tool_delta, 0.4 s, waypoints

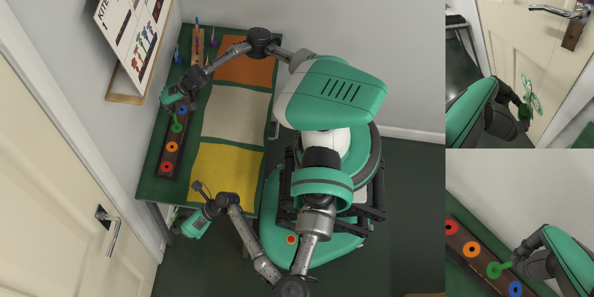R -211 1373 839, 1 100 1, -100 1 -2, 0, tips 15 43 124, 24 50 125, 6 50 125, -10 42 57, -22 41 52. L -180 1410 430, -54 78 30, 49 1 87, 11, tips 15 -29 124, 15 -65 125, 6 -45 62, -10 -43 56, -22 -42 51. Base. Camera 2293, -2 89 45, 100 2 0

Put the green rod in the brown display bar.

R498502502500500500500t501506498i498496498m500497499r500499503l500499503 L500500500500500500489t501488497i502513497m500500500r500500500l500500500 B500500500
